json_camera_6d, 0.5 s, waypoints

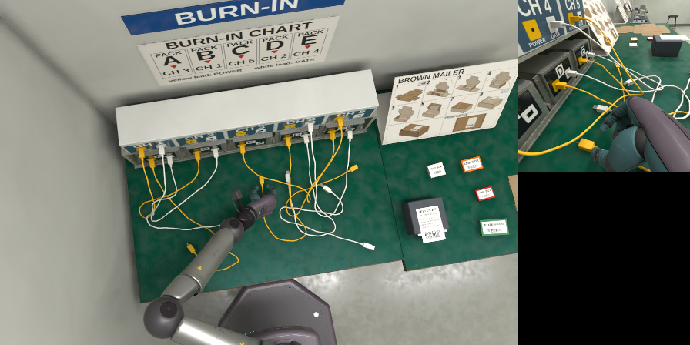R 14 53 1544, -7 -48 88, 99 -11 3, 14, tips 15 27 124, 16 67 125, 6 44 72, -10 41 64, -22 40 58. Base. Camera 1581, 0 -19 -98
{"arm": {"position": [0.014, 0.053, 1.544], "rotation": [-0.082, -0.873, -0.481, 0.994, -0.107, 0.025], "gripper": 0.014, "thumb": [0.015, 0.027, 0.124], "index": [0.016, 0.067, 0.125], "middle": [0.006, 0.044, 0.072], "ring": [-0.010, 0.041, 0.064], "little": [-0.022, 0.040, 0.058]}, "base": [0.000, 0.000, 0.000]}

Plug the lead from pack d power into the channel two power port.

{"arm": {"position": [0.011, 0.035, 1.585], "rotation": [-0.083, -0.874, -0.479, 0.994, -0.108, 0.025], "gripper": 0.015, "thumb": [0.015, 0.026, 0.124], "index": [0.015, 0.068, 0.125], "middle": [0.006, 0.043, 0.073], "ring": [-0.010, 0.041, 0.066], "little": [-0.021, 0.039, 0.059]}, "base": [0.000, 0.000, 0.000]}
